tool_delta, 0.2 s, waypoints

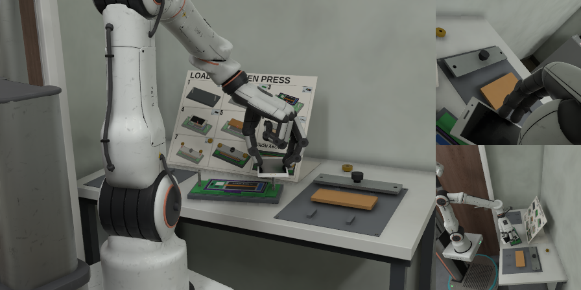R 116 404 1282, 1 100 0, 100 -1 -8, 47, tips 20 34 176, 34 100 178, 9 104 178, -14 60 80, -31 59 72. Base. Camera 519, -1 27 96, 100 3 0

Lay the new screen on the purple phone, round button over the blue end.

R507491500500501482485t502513497i499492498m500494498r500500500l501500501
